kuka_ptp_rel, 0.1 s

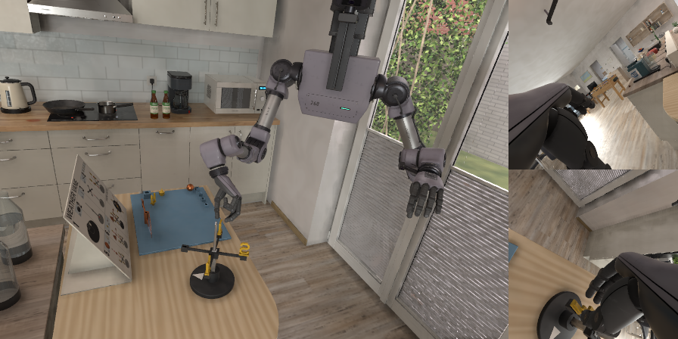R joints 21 8 96 39 -96 -107, 561 -239 175, 53 -7 -84, -23 95 -22, 17, tips 15 31 124, 22 63 125, 5 63 125, -11 40 65, -27 37 58. L joints -8 32 133 20 -50 15, 500 313 332, 54 -9 -84, -82 16 -54, 96, tips 15 12 123, 26 -105 124, 5 -106 125, -16 -106 122, -40 -102 103. Torso joints 670. Base. Camera 1372 87 765, -87 -25 -42, -33 94 11

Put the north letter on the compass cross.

R: PTP_REL {A1 -2.71, A2 1.08, A3 3.42, A4 -1.17, A5 1.34, A6 6.13}
R: GRIP(19.7)
L: PTP_REL {A1 0.01, A2 -0.05, A3 0.00, A4 0.00, A5 -0.02, A6 -0.04}
